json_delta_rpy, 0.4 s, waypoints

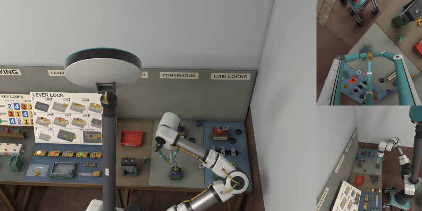R 484 -177 145, 0 1 -100, 92 39 0, 18, tips 0 -12 199, 15 9 199, -14 9 199. Base. Camera -489 -403 1668, 64 18 -74, 23 -97 -3

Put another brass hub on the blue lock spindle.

{"arm": {"position": {"x": 6.7, "y": -30.1, "z": 3.2}, "rotation": {"roll": -0.6, "pitch": -0.3, "yaw": 17.2}, "grip": 0.02, "thumb": {"thumb_x": 0.0, "thumb_y": 7.0, "thumb_z": -2.4}, "index": {"index_x": -8.5, "index_y": -5.6, "index_z": -3.3}, "middle": {"middle_x": 8.4, "middle_y": -5.5, "middle_z": -3.2}}}
